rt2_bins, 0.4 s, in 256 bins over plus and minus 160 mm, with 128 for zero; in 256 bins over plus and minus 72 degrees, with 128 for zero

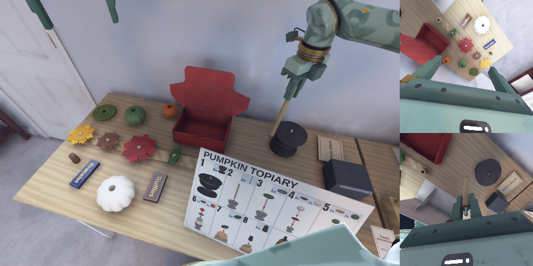R 469 -398 1115, 1 0 -100, 26 -97 0, 15. L 554 96 1336, 0 0 -100, 0 100 0, 110. Base. Head -15 50. Camera 109 -20 1474, 62 -16 -77, -26 -97 0

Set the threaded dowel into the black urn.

0 125 60 141 128 128 114 239 128 128 128 128 128 128 0 128 128 128 128 128
